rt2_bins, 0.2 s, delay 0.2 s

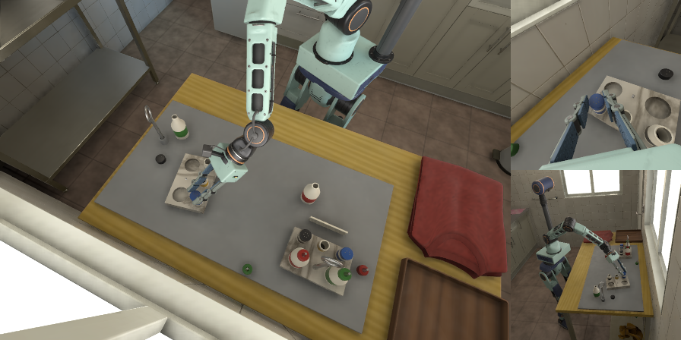R 727 46 102, 71 -22 -67, -29 -96 0, 33. Base. Camera 792 343 803, -32 -29 -90, -71 71 2

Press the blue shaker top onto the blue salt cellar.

0 129 128 134 128 127 128 215 128 128 128
